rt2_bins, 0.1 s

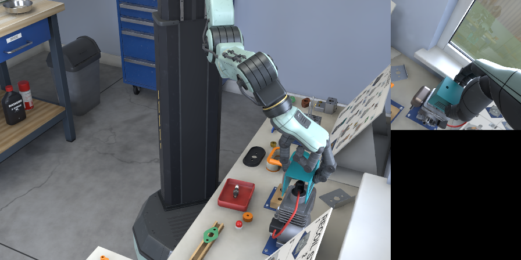R 744 3 235, 0 0 -100, 70 71 0, 52, tips 20 20 149, 30 91 150, 8 91 150, -13 51 67. Camera 1487 -505 887, -80 27 -53, 31 95 0

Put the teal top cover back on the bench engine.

0 128 129 127 128 128 128 172 128 128 128 128 128 128 128 128 128 128 128 128
